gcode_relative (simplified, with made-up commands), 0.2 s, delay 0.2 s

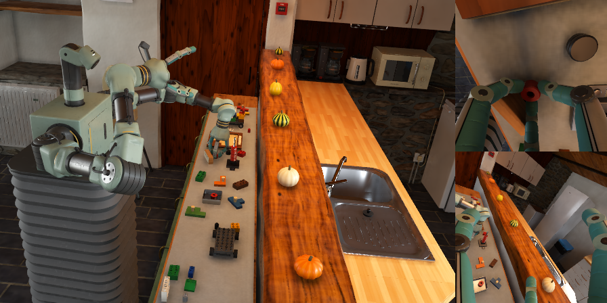R 406 -21 578, 52 85 -7, 85 -52 4, 142, tips 0 -82 147, 71 41 147, -71 41 147. L 454 526 19, -14 -7 -99, 88 44 -16, 22, tips 0 19 146, 17 -9 145, -16 -8 145. Base. Camera 716 -1341 960, -10 89 -44, 99 14 6

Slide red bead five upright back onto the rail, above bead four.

T2 G91 G1 X0.3 Y0.1 Z9.1 A0.0 B0.0 C0.0 S6.7
